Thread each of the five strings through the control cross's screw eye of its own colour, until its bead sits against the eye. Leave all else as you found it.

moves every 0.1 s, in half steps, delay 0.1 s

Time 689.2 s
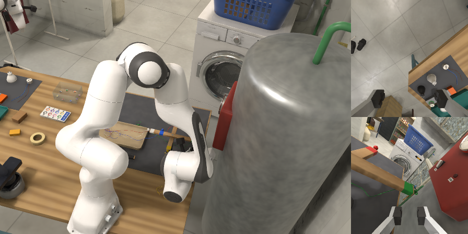C546 R542784473533517593580443483024e487665454 L314756633504600505556502417080e239697536

R502506526
R503506523
R503504518
R503502513
R503502508
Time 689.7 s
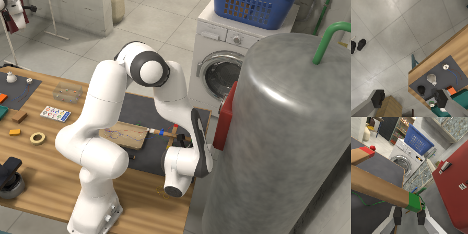C546 R542785479532517593580443483024e486666456 L314756633504600505556502417080e239697536

R502502506
hold
hold
R500500500501500502495
hold
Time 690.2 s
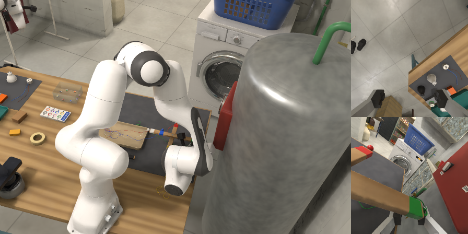C546 R542786480533517593580443483024e486666457 L314756633504600505556502417080e239697536

R500500500500500500500
R500498500500500500495
hold
R500500500500500500496
hold
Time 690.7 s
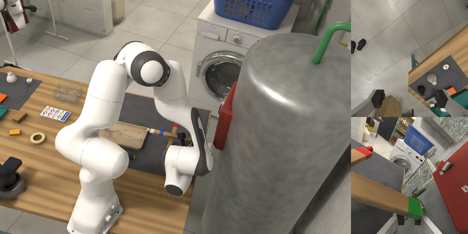C546 R543785480533517593580443482010e486666456 L314756633504600505556502417080e239697536

R500500500500500500497
R500500500
R500500500500500500497
hold
hold
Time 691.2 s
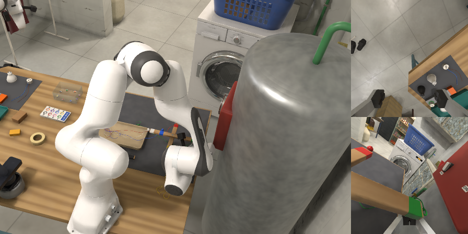C546 R542785480533517593580443482001e486666456 L314756633504600505556502417080e239697536

hold
hold
hold
hold
R498500494
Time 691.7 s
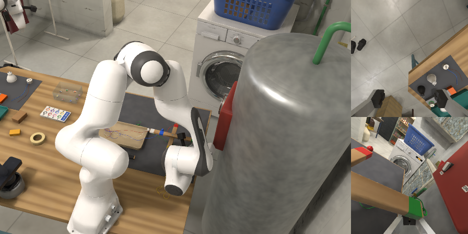C546 R543785480533517593580443482001e486666456 L314756633504600505556502417080e239697536

R496498485
R495492474e500496493
R495486464e497490487
R494478452e498484474
R495470444
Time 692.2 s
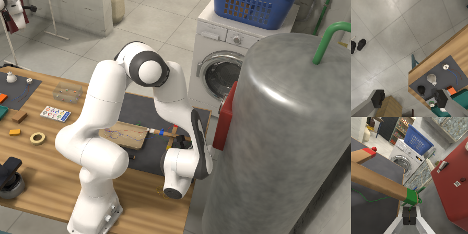C546 R541783473533517593580443482001e486664453 L314756633504600505556502417080e239697536

R497460437
R499454430
R507448430500498503500
R513444435499496508500e464460427
R524440439499496516500
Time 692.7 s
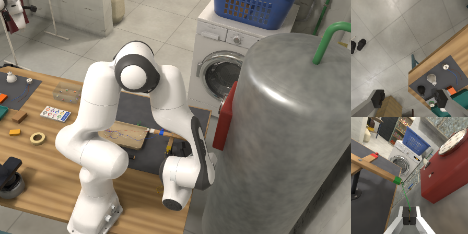C546 R542771455532518593581445483001e480653435 L314756633504600505556502417080e239697536

R532440440501494522500
R539440442501494524500
R540440447499494526500e441484354
R543442447498494524500e446494363
R544442446498494524500
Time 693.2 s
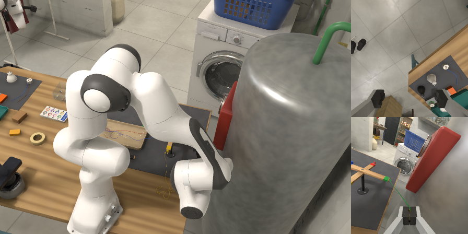C546 R551754439522523595592464487001e467648404 L314756633504600505556502417080e239697536

R543442447497494525500
R543440444498496524500e524498555
R543438444499494526500e556504600 L500500500
R541436448502492526500e570516595
R537442449503494523500e565522561 L500500500
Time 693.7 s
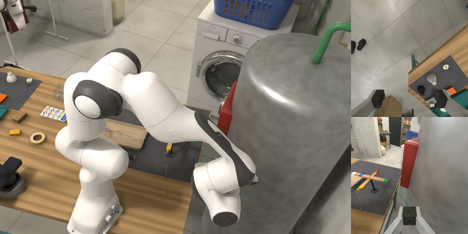C546 R564738424510531594599488493001e475649417 L314756633504600505556502417080e239697536

R534448452502496516500e558522536
R528452451503498510500
R524458452
R522462453503498500500
R520464454
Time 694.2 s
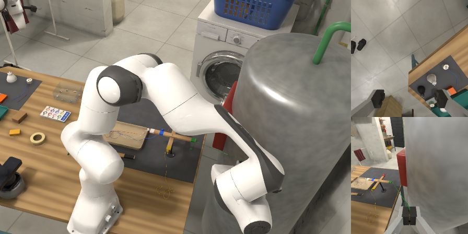C546 R572724410504532595600501496001e486654421 L314756633504600505556502417080e239697536

R519464455
R518466458
R516470462
R515472466
R512480473
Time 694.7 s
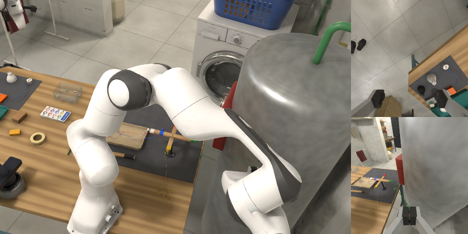C546 R577715398503532595600501496001e492657418 L314756633504600505556502417080e239697536

R508488484
R504494492
hold
hold
hold
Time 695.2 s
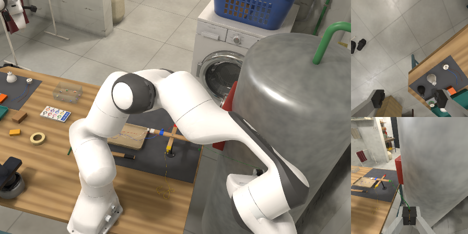C546 R578712395503531595600501496001e494658417 L314756633504600505556502417080e239697536

hold
hold
hold
hold
hold
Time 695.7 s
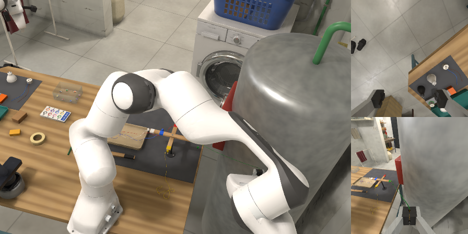C546 R578713395503531595600500496001e494658417 L314756633504600505556502417080e239697536

hold
hold
hold
hold
hold
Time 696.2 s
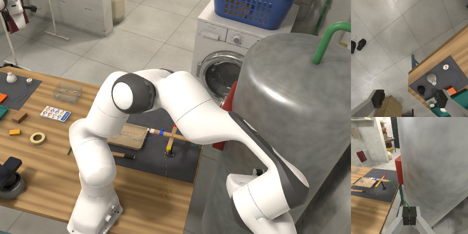C546 R578713395503531595600500496001e494658417 L314756633504600505556502417080e239697536

hold
hold
hold
hold
hold
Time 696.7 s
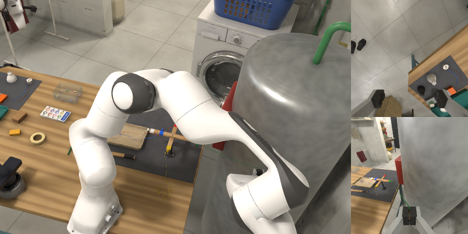C546 R578713395503531595600500496001e494658417 L314756633504600505556502417080e239697536

hold
hold
hold
hold
hold
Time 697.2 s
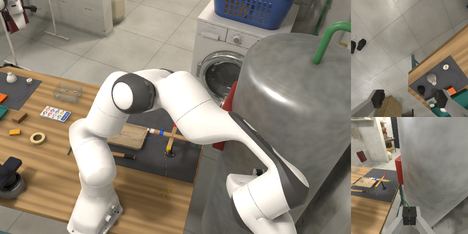C546 R578713395503531595600500496001e494658417 L314756633504600505556502417080e239697536

hold
hold
hold
R503492490
R507486482
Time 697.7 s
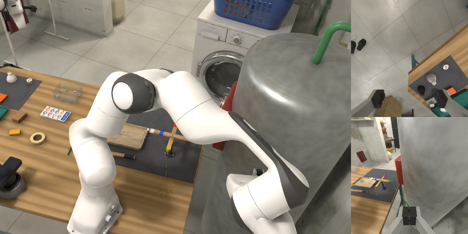C546 R578712395503531595600501496001e494659416 L314756633504600505556502417080e239697536

R509482476
R512482476
R508484481
R504490489
R502496493
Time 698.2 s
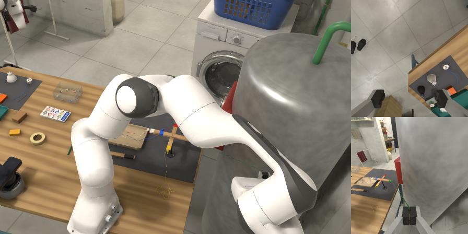C546 R581708389503531595600500496001e497661414 L314756633504600505556502417080e239697536

R502498496
hold
hold
hold
hold
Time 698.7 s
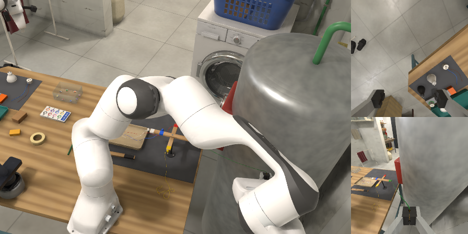C546 R581707389503531595600501496001e498661413 L314756633504600505556502417080e239697536

hold
hold
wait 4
R500498497
R502496496
R502498496
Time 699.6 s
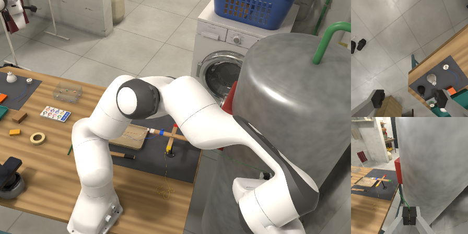C546 R581707388503531595600500496001e498661413 L314756633504600505556502417080e239697536

hold
hold
hold
R490506503496502501500
R478516507492502503500
R460528510494500505500e475482519
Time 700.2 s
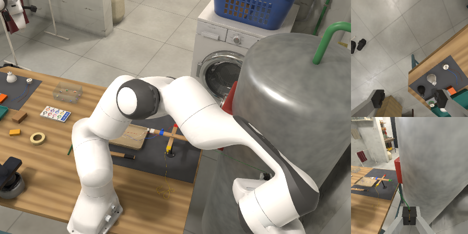C546 R580708388504533594600501495001e496659414 L314756633504600505556502417080e239697536

R444540515493500508500e469480521
R428550517496498508500
R415558520499498508500
R405564524504498509500
R402568530507496510500e455478497
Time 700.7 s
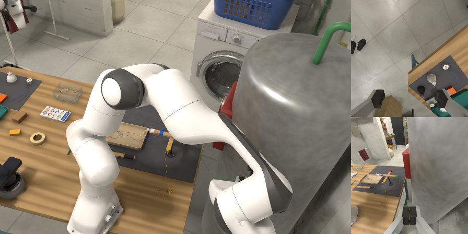C546 R561721393502535594600507496001e483652416 L314756633504600505556502417080e239697536

R404574536508496507500e464486499
R408578540509498506500e472490503
R416580544506502505500e486494511
R425580550504504505500e498500524
R440582553498506501500e508504537
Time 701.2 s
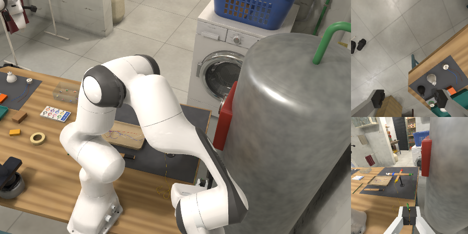C546 R535743404500527596599513496001e477650418 L314756633504600505556502417080e239697536

R453584554493508500500 L500500500
R465586557484506499500
R476588558479506499500
R485590559474504499500
R489592558470502500500
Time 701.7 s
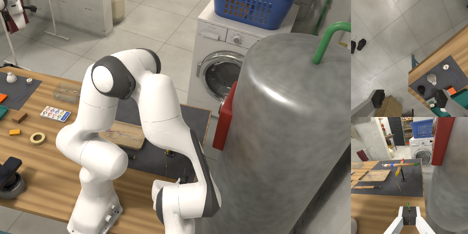C546 R524767419507537593599511488001e480653432 L314756633504600505556502417080e239697536

R491592554466500501500
R493588550464500499500e499526578
R495582546467502500500e495528576
R494574542469502499500e494528568
R495564534473502498500e492526559
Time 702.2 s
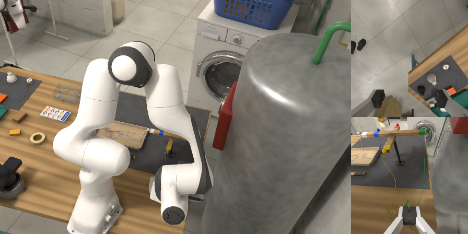C546 R522791434507562578599507486001e480660451 L314756633504600505556502417080e239697536

R499556528478504497500
R500544520483506498500
R501532514488506497500
R502522509493506498500
R502512506496506498524
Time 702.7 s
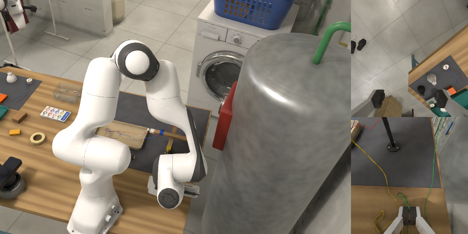C546 R521803440512574566598501481001e480666461 L314756633504600505556502417080e239697536

R503504500
hold
R500500500
hold
hold
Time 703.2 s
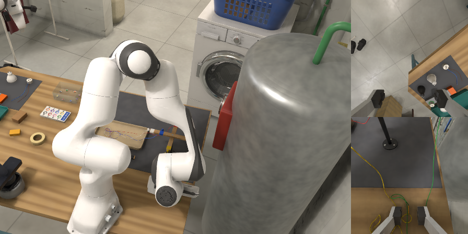C546 R521804440514575565598500479025e480666461 L314756633504600505556502417080e239697536

hold
hold
hold
hold
hold
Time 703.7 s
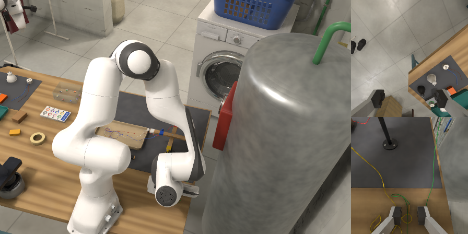C546 R521804440514575565598500479025e480666461 L314756633504600505556502417080e239697536

hold
hold
hold
hold
hold
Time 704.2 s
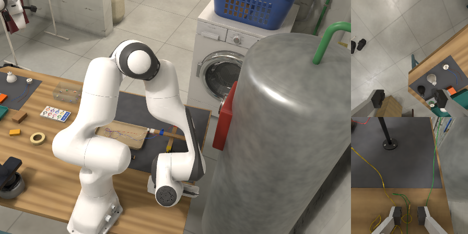C546 R521804440514575565598500479025e480666461 L314756633504600505556502417080e239697536

hold
hold
hold
hold
hold
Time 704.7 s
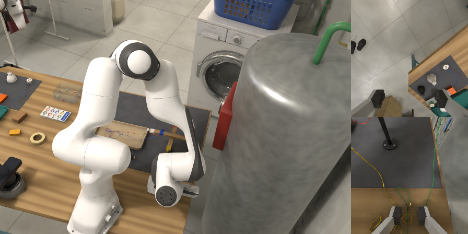C546 R521804440514575565598500479025e480666461 L314756633504600505556502417080e239697536

hold
hold
hold
hold
hold
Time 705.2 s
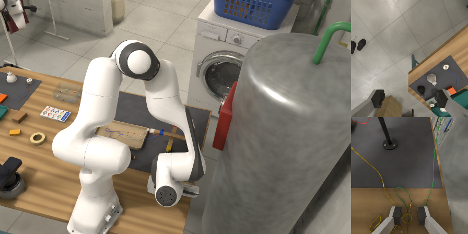C546 R521804440514575565598500479025e480666461 L314756633504600505556502417080e239697536

hold
R500488500
R500472500
R501456502e453454458
R502444503e442440431
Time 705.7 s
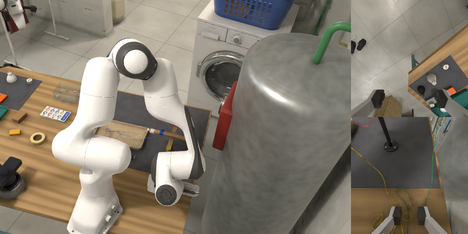C546 R521800440514575565598500479025e474660456 L314756633504600505556502417080e239697536

R500440503502498499535e430450445
R498436507504494499500e416484509 L500498500
R497428512506490501500e404510553
R499420518507486500500 L500500500
R498412527512478499500
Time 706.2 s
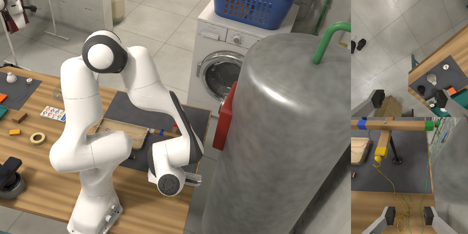C546 R521782442510573568599501484059e450656457 L315756633504600505556502417080e239697536

R497406532516472498500 L498500501
R496412531517470499500
R495426526516474501500
R497448520513482500500
R498470511507488500500
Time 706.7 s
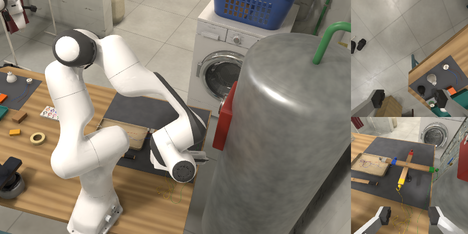C546 R520760449494564577600501507060e438659460 L314756633504600505556502417080e239697536

R499486506504494499500
hold
hold
hold
hold
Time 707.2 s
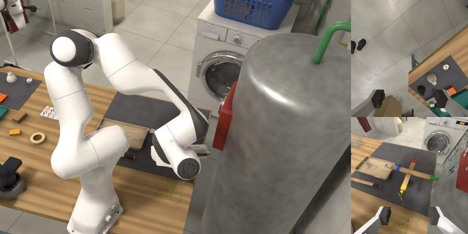C546 R520757450492562578599500510060e438659460 L314756633504600505556502417080e239697536

hold
hold
hold
hold
hold
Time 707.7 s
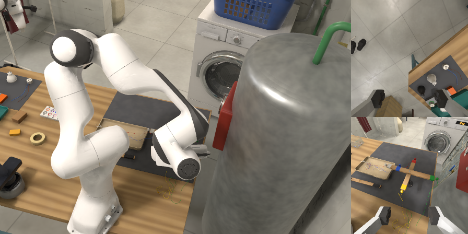C546 R520757450492562578599500510060e438659460 L314756633504600505556502417080e239697536

hold
hold
hold
hold
hold
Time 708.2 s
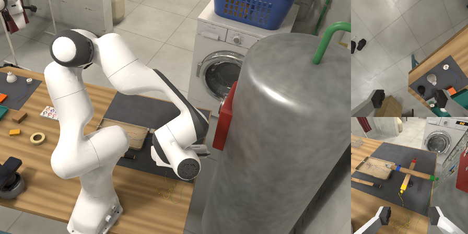C546 R520757450492562578599500510060e438659460 L314756633504600505556502417080e239697536

hold
hold
hold
hold
hold
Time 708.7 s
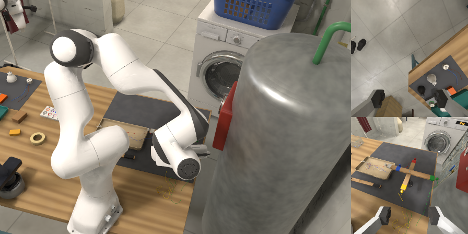C546 R520757450492562578599500510060e438659460 L314756633504600505556502417080e239697536

done
